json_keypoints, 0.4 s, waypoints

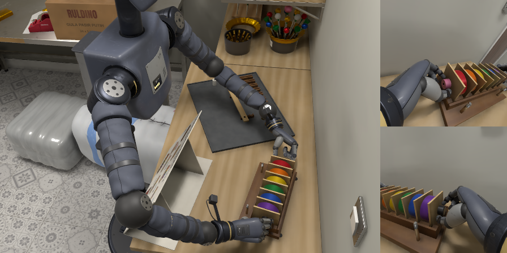R 554 -210 68, 36 69 -63, 89 -5 46, 19, tips 15 23 124, 15 71 126, 6 43 71, -10 41 62, -22 39 56. L 572 65 67, 0 -82 -57, -99 9 -13, 20, tips 16 -22 125, 15 -71 125, 6 -44 72, -10 -41 63, -22 -40 56. Base. Camera 595 -914 1170, -27 67 -69, 94 33 -4
{"right": {"points": [510.9, -293.0, 143.3, 536.6, -209.2, 59.1, 571.5, -211.1, 77.0], "thumb": [14.7, 22.6, 124.5], "index": [15.4, 70.6, 125.7], "middle": [6.5, 43.1, 71.4], "ring": [-9.8, 40.6, 62.4], "little": [-21.8, 39.5, 56.2]}, "left": {"points": [571.7, 163.8, 134.4, 552.1, 66.6, 63.9, 591.5, 63.1, 69.1], "thumb": [15.6, -22.4, 124.6], "index": [15.2, -71.0, 125.3], "middle": [6.4, -43.7, 72.3], "ring": [-10.0, -40.7, 63.4], "little": [-21.7, -40.1, 56.1]}, "base": [0.0, 0.0, 0.000]}

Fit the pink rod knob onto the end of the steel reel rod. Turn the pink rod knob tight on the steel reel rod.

{"right": {"points": [511.8, -300.9, 134.3, 536.6, -209.1, 58.4, 571.6, -211.2, 77.7], "thumb": [14.3, 22.4, 124.5], "index": [16.2, 70.3, 125.7], "middle": [6.5, 43.4, 73.6], "ring": [-9.8, 40.5, 65.5], "little": [-21.8, 39.5, 58.2]}, "left": {"points": [602.1, 154.9, 139.8, 553.1, 66.3, 72.5, 590.5, 63.5, 60.5], "thumb": [15.5, -22.9, 124.6], "index": [15.0, -70.1, 125.3], "middle": [6.4, -43.7, 74.3], "ring": [-10.0, -40.4, 66.4], "little": [-21.8, -40.0, 59.0]}, "base": [-0.1, 0.0, 0.000]}
